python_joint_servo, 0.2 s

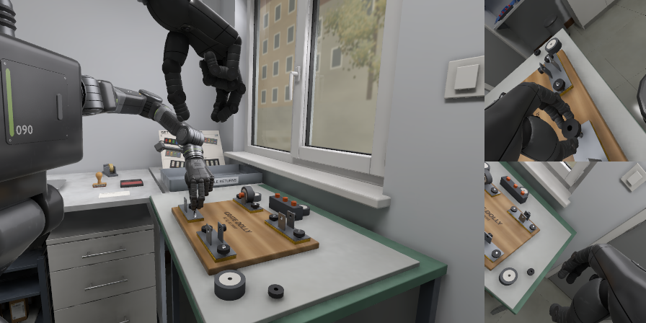R joints -24 133 42 121 111 -43 24, 415 -157 347, 0 0 -100, 82 58 0, 37, tips 15 21 124, 24 72 125, 6 73 125, -10 40 66, -22 39 59. L joints 102 81 -125 125 95 -34 -31, 329 253 83, 0 -1 -100, -43 90 -1, 19, tips 15 -29 124, 24 -65 125, 6 -61 125, -10 -43 56, -22 -42 51. Torso joints 277. Base. Camera 467 -503 335, 1 99 -15, 100 0 2
right.servo_j([-0.412, 2.313, 0.739, 2.112, 1.942, -0.746, 0.426])
right.gripper.move(0.037)
right.move_thumb(0.015, 0.021, 0.124)
right.move_index(0.024, 0.072, 0.125)
right.move_middle(0.006, 0.073, 0.125)
right.move_ring(-0.010, 0.040, 0.066)
right.move_little(-0.022, 0.039, 0.059)
left.servo_j([1.783, 1.415, -2.184, 2.189, 1.662, -0.590, -0.538])
left.gripper.move(0.019)
left.move_thumb(0.015, -0.029, 0.124)
left.move_index(0.024, -0.065, 0.125)
left.move_middle(0.006, -0.061, 0.125)
left.move_ring(-0.010, -0.043, 0.056)
left.move_little(-0.022, -0.042, 0.051)
torso.move(0.277)
base.move(0.000, 0.000, 0.000)

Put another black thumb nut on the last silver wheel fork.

right.move_thumb(0.014, 0.021, 0.124)
right.move_index(0.024, 0.072, 0.126)
right.move_middle(0.006, 0.072, 0.125)
right.move_little(-0.021, 0.039, 0.059)
left.servo_j([1.758, 1.410, -2.186, 2.159, 1.707, -0.556, -0.601])
left.gripper.move(0.005)
left.move_thumb(0.016, -0.045, 0.119)
left.move_index(0.022, -0.055, 0.122)
left.move_middle(0.006, -0.055, 0.122)
left.move_ring(-0.011, -0.043, 0.056)
